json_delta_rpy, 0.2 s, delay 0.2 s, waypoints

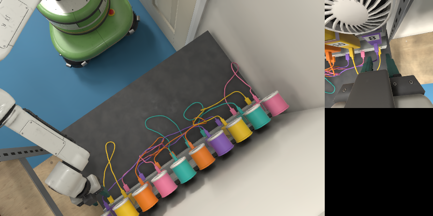R 928 -345 127, 50 0 -87, 0 -100 0, 40. Base. Camera 877 -49 1124, -8 6 -100, 58 81 0

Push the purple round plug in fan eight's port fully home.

{"arm": {"position": {"x": -22.1, "y": 3.4, "z": 20.0}, "rotation": {"roll": 0.0, "pitch": -0.1, "yaw": 0.3}}, "base": {"forward": 0.4, "left": -0.1, "turn_left": 0.1}}
